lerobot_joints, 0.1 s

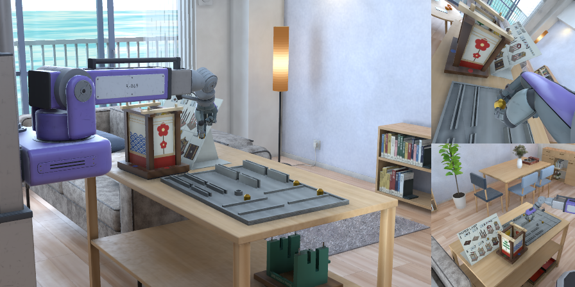R joints -16 87 79 27 -61 -49, 634 259 967, 0 -1 -100, 54 84 -1, 13, tips 15 32 122, 24 59 122, 7 60 123, -7 29 64, -17 31 57. Torso joints 696. Base. Camera -507 -1617 1399, 53 82 -21, 84 -54 -1
{"j1.pos": -16.4, "j2.pos": 87.3, "j3.pos": 78.7, "j4.pos": 26.6, "j5.pos": -60.6, "j6.pos": -48.6, "grip.pos": 14, "thumb_x.pos": 14.7, "thumb_y.pos": 31.7, "thumb_z.pos": 121.9, "index_x.pos": 23.9, "index_y.pos": 58.8, "index_z.pos": 122.1, "middle_x.pos": 6.5, "middle_y.pos": 59.7, "middle_z.pos": 123.1, "ring_x.pos": -7.5, "ring_y.pos": 29.0, "ring_z.pos": 63.8, "little_x.pos": -17.0, "little_y.pos": 31.2, "little_z.pos": 56.6, "t1.pos": 695.6, "forward.pos": 0.0, "left.pos": 0.0, "turn_left.pos": 0.0}

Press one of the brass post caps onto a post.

{"j1.pos": -20.6, "j2.pos": 90.5, "j3.pos": 98.6, "j4.pos": 25.1, "j5.pos": -62.3, "j6.pos": -44.9, "grip.pos": 0, "thumb_x.pos": 16.3, "thumb_y.pos": 48.6, "thumb_z.pos": 115.7, "index_x.pos": 22.4, "index_y.pos": 51.2, "index_z.pos": 120.3, "middle_x.pos": 5.9, "middle_y.pos": 49.9, "middle_z.pos": 119.0, "ring_x.pos": -7.7, "ring_y.pos": 28.7, "ring_z.pos": 63.2, "little_x.pos": -16.5, "little_y.pos": 31.2, "little_z.pos": 57.4, "t1.pos": 695.6, "forward.pos": 0.1, "left.pos": 0.0, "turn_left.pos": 0.0}
